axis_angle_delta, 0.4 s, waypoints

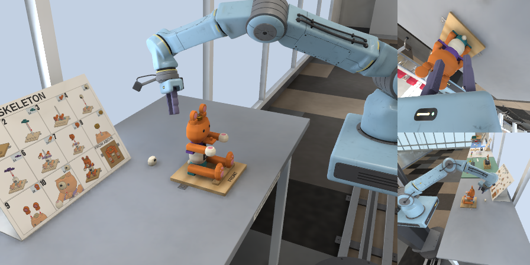R 645 243 172, -29 27 -92, 69 -60 -40, 38. Camera 103 1110 599, 41 -80 -44, -89 -46 0

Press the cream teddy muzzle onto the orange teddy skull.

position: 4.6 1.4 -7.8; rotation: 0.45 -0.61 0.65 39.3
